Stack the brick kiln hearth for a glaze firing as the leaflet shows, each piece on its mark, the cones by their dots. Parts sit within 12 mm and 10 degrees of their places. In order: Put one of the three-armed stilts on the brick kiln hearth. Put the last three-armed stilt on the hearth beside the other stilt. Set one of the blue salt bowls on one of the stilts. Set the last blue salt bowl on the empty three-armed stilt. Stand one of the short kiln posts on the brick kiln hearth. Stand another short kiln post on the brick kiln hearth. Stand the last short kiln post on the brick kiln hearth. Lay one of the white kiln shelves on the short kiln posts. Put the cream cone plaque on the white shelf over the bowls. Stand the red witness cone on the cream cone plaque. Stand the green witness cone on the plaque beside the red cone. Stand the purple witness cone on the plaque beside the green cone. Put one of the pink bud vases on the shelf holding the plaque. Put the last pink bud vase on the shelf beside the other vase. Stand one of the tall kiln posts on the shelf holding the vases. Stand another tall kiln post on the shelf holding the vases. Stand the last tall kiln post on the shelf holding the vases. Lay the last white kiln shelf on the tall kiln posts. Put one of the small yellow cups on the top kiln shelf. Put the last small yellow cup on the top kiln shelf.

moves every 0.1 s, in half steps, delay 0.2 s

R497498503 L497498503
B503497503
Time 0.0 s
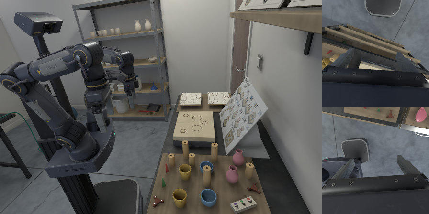C527 R440581383500600500506500400110e366538403 L447603465500600500494500600110e389537518

B510489511
L500500500 B520479521
B529469531
B536462538
B541458543
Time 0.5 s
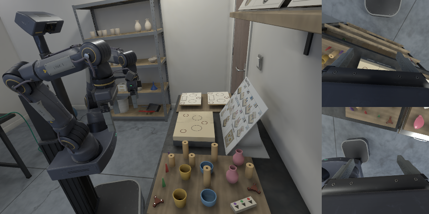C527 R453581381500600500512500401110e378538396 L455602464500600500488500599110e395537513

B543456545
B543456545
B538460541
B533465536
B524475526
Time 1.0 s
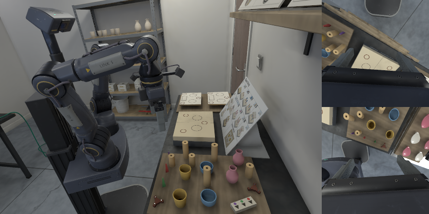C527 R491581378500600500527500404110e415538381 L481603459500600500473500596110e413537499

B515485516
hold
hold
hold
hold
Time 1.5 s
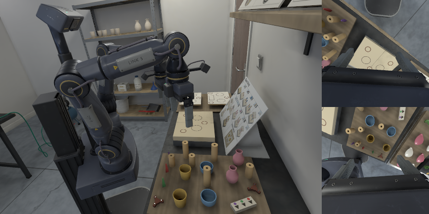C527 R503581379500600500532500405110e426538378 L488603460500600500468500595110e418537495

hold
hold
hold
R504482501 L498500522500510500500
R518476497500498500500 L502502544501522498500
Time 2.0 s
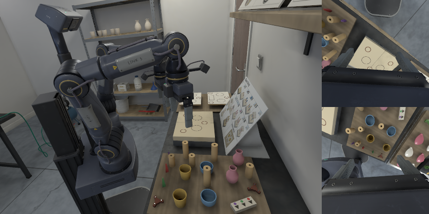C527 R503581379500600500532500405110e427538378 L488603460500600500468500595110e419537495

R546508492500496500500 L507504573500536497500
R571552487500494500460 L507506595500546497480
R582582483500492500460 L510508610500554497500
R581590481498492499460 L510508613501556496500
R581594481498494499460 L509506617501558496500
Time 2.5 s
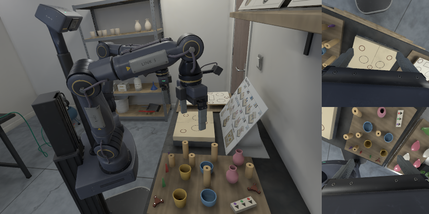C527 R517588376499600500536501407105e440539377 L491604479502600499501500600100e417537506

R577592483500494497460 L509506614499558494500
R579596483501492498500 L509508617498558496500
R581596481500492497500 L507508616500560497500
R581596481498494499500 L509508614500560497500
R581596481498494499500 L509506614498560496500
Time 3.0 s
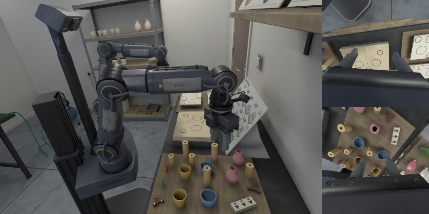C527 R539613371499600500542501409050e461547376 L494607509504600497551501586090e414538519

R578594482500494497500 L510508613498558496500
R578596482500492497500 L509508614497558497500
R574592483 L508508606497556497500
R568592484498494499500 L506506602498552499500
R547572490 L505506578498540499500
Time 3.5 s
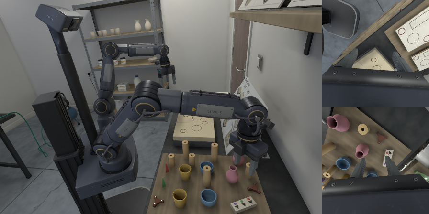C527 R560638366499600500547500412050e483564375 L497609538504600491588500548090e417542528

R526550493500498497500 L502502551498526499500
R511526496 L498500527500514497500
L497500510501506498500
hold
hold
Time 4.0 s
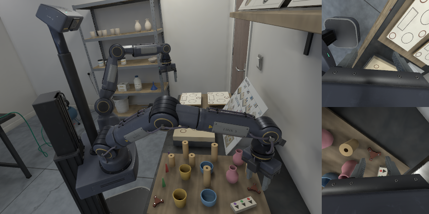C527 R567650365500600500549500413050e491574375 L498610550503599490596500528090e421545532

hold
hold
R497496500 L497498500
R496496502
R496496502
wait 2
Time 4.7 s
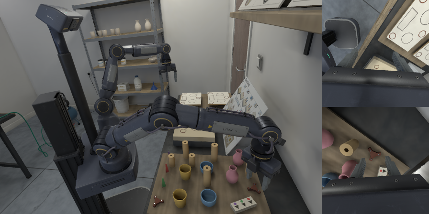C527 R567650365500600500549500413050e491573375 L498610550503599490596500528090e421545532

R500514500500498500500
R503530500
R503540500
R500538500
R497532500502500501500
R497518500
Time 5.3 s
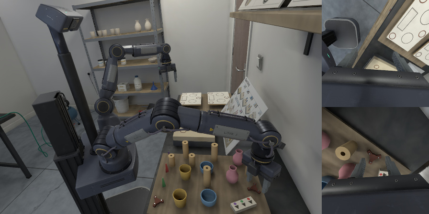C527 R568655365500600500550500413050e492576375 L498610550503599490596500528090e421545532

R497508500500500500500
R497502500
hold
R500498500500500500474
hold
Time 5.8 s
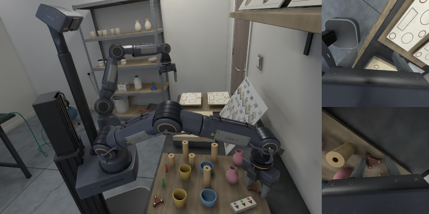C527 R568660365500600500550500413050e493578375 L498610550503599490596500528090e421545532

hold
hold
hold
hold
hold
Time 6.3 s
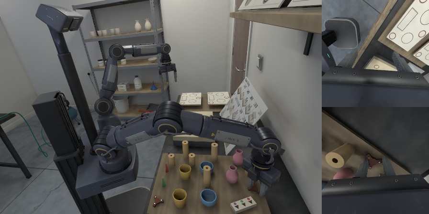C527 R568660365500600500550501413035e494578375 L498610550503599490596500528090e421545532

hold
R497476500
R496450502
R497416503
R495398509500498500500
R489396535500494500500
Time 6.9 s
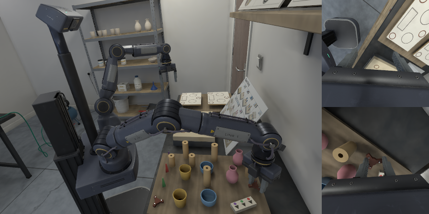C527 R568652365500600500550500413034e492575375 L498610550503599490596500528090e421545532

R480414564500488500500
R474448593500482500500
R470484608500478500500
R467504621500476500500e484470526 L497498500
R467508621500476500500
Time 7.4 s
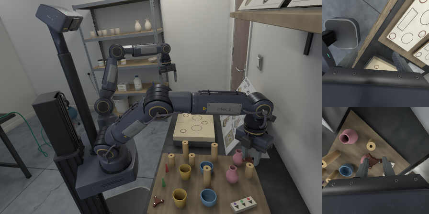C527 R563634382500600500560500420034e486563382 L498610551503599490596500528090e421545532

R467510621500476500500
R468510619500476500500
R468512619502476501500
R468512619502476501500
R468512619500476500500
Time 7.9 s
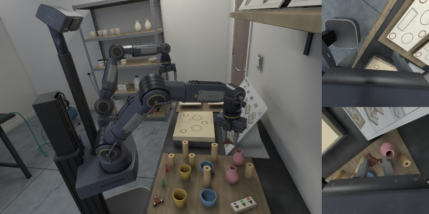C527 R556637411500600499575500433034e483558388 L498610551503599490596500528090e421545532

R468510619500476500500
R466510618500478500500
R466512618502476501500
R468512616502476501500
R468510619501476498500
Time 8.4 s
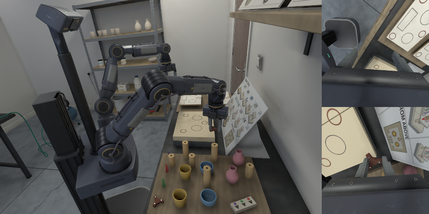C527 R547641445499600499588500452034e486559402 L498610551503599490596500528090e421545532

R468510616501478498500
R466510618500476500500
R469512615500476500500
R472510605501480498500
R476508582501484498500
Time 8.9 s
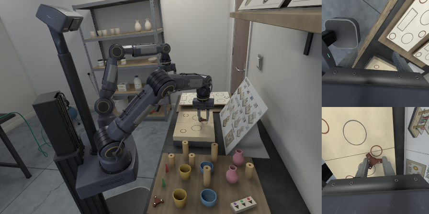C527 R540643473499600499596501471034e488563416 L498610551503599490596500528090e421545532

R482504556500488500500
R492500525
hold
hold
hold
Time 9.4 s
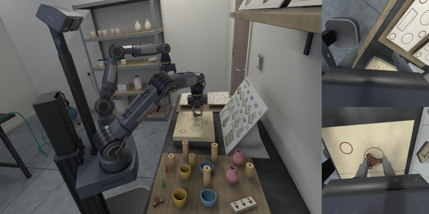C527 R536645489499600499598500481034e489568429 L498610551503599490596500528090e421545532

R498500499
R501506498
R503516497503500500500
R503520497
R501516498
R501510498500500500516
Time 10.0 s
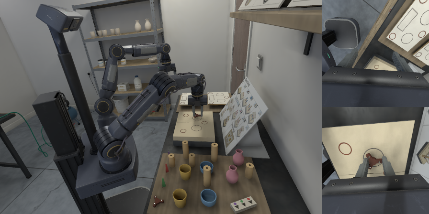C527 R536647489499600500598501481034e490569429 L498610551503599490596500528090e421545532

hold
hold
hold
hold
hold
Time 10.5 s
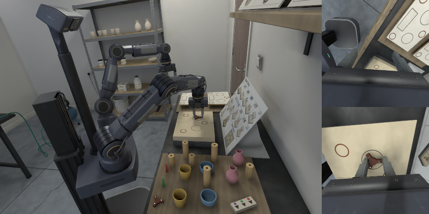C527 R537649489499600500598501481049e491570429 L498610551503599490596500528090e421545532

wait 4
R498500496
hold
hold
hold
R497478497
R494454492
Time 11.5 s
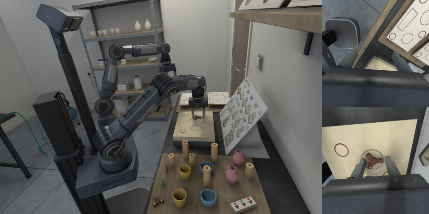C527 R537650489499600500598501481050e491569429 L498610551503599490596500528090e421545532

R485432472501506498500
R472428446500512500500e475450445
R459442418500516500500
R450464401500520500500
R446484393500522500500
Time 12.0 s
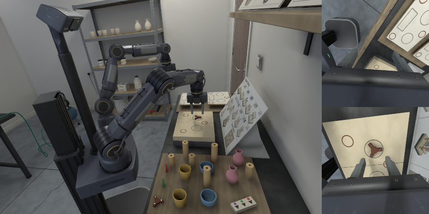C527 R534638483500600501597500477050e486562422 L498610551503599490596500528090e421545532

R446494393499522502500
R445500389499522502500
R445502389499522502500
R443502390500524500500
R445500391500524500500
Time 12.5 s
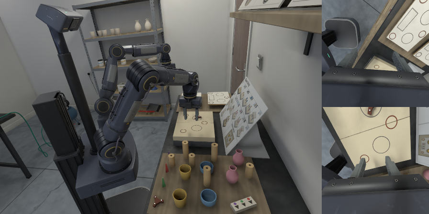C527 R519633453500600501590500457050e469545396 L498610551503599490596500528090e421545532

R444500393499522502500
R446502393499522502500
R446502393500522500500
R445502391500522500500
R443500390499522502500
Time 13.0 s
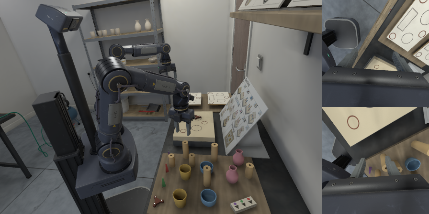C527 R507634428500600501581500441050e451540384 L498610551503599490596500528090e421545532

R445500394499522502500
R446502393499522502500
R446502393499522502500
R446502393497522500500
R445504391498522499500
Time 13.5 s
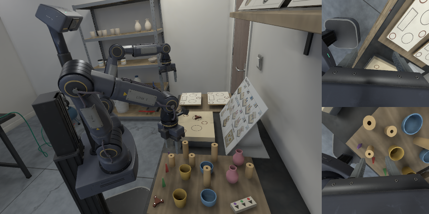C527 R493635399500600501567500426050e427538376 L498610551503599490596500528090e421545532

R445512394500522500500
R448522397499522502500
R455544407497520500500
R464560425497516500500
R478562455
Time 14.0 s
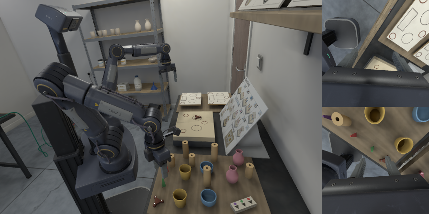C527 R478639369501600501549500413050e412538379 L498610551503599490596500528090e422545532

R490548478
R495526493
hold
R500500500500502500500
hold
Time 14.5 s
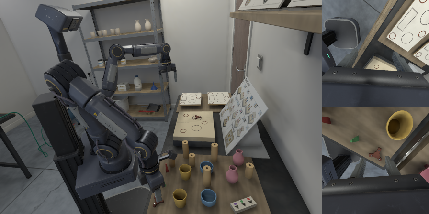C527 R474651361500600500545500410050e420537379 L498610551503599490596500528090e421545532

hold
hold
R497498500
R497506500
R499520502
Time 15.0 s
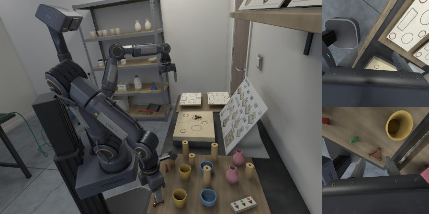C527 R474651361500600500544500410050e421537379 L498610551503599490596500528090e421545532

R497532503
R496538502
R496534502498498499500
R497524500
R497512500500500500500
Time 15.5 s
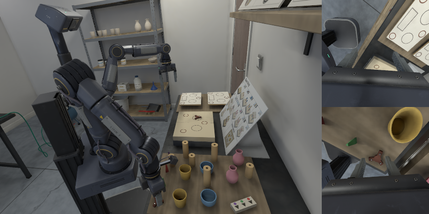C527 R474659362500600500544500410050e429537378 L498610551503599490596500528090e421545532

hold
R498500499
hold
R497500500500500500474
R499500502
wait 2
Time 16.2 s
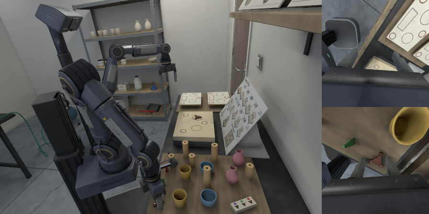C527 R473660362500600500544500410050e431538378 L498610551503599490596500528090e421545532

hold
hold
hold
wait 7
R499478502
R500452503
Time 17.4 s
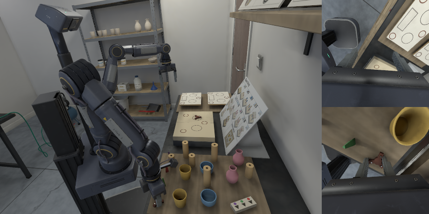C527 R474660362500600500544500410034e431538378 L498610551503599490596500528090e421545532

R504420511
R511402525
R524402546500502500500
R538414570500504500500
R548442589502504501500
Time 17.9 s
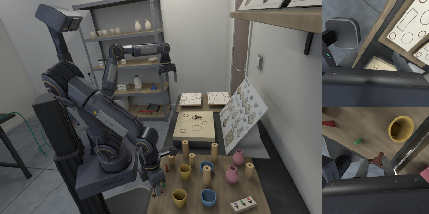C527 R475646364501600500544499410034e416538379 L497610551503599490596500528090e421545532

R553470602502504501500
R558488608502504501500
R558498611501504498500
R558502611501504498500
R558502611501504498500
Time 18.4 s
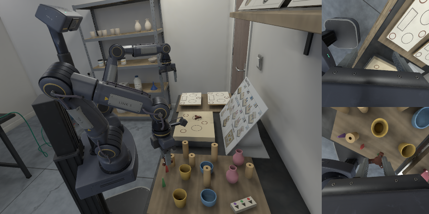C527 R488632387500600499541499409034e419538377 L498610551503599490596500528090e422545532

R558502611503504500500
R560502613503506500500
R558502608
R558502608501504498500
R558500608501504498500
